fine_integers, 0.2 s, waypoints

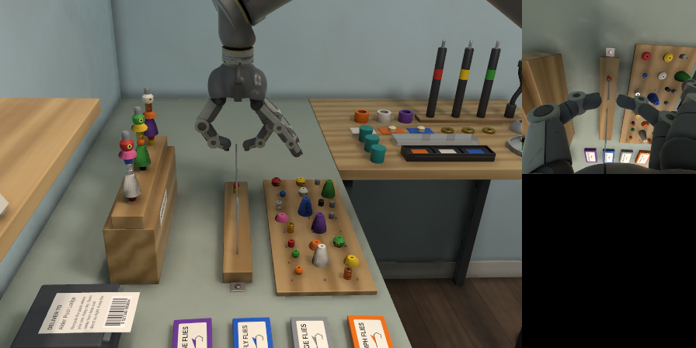R 691 -53 118, 1 0 -100, -93 -36 -1, 23, tips 0 -24 158, 30 119 161, 0 22 160, -30 118 162. Camera 370 827 538, 26 -85 -45, -95 -30 2
69078,-5329,11802,-25820,17811,-94,2272,0,-2396,15803,3034,11915,16142,0,2207,16035,-3034,11839,16189

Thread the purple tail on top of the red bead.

67822,-4681,13802,-25831,17818,-15,2444,0,-2511,15808,3034,12269,15851,0,2290,16031,-3034,12439,15689
